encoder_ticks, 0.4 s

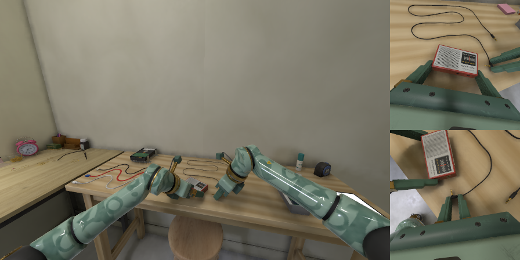R joints 107 15 -69 65 -127 90 -38, 750 -34 15, 24 39 -89, 84 -54 -1, 16. L joints 87 26 -53 90 -153 73 -2, 771 79 17, 65 -42 -64, -53 -85 1, 100. Torso joints 62. Camera 306 10 386, 96 11 -24, 11 -99 0
3265,2224,1258,2782,605,3075,1610,16,3042,2347,1440,3067,308,2880,2031,100,62

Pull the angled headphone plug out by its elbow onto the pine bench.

3264,2224,1258,2783,605,3075,1612,30,3042,2347,1440,3068,309,2881,2031,110,62
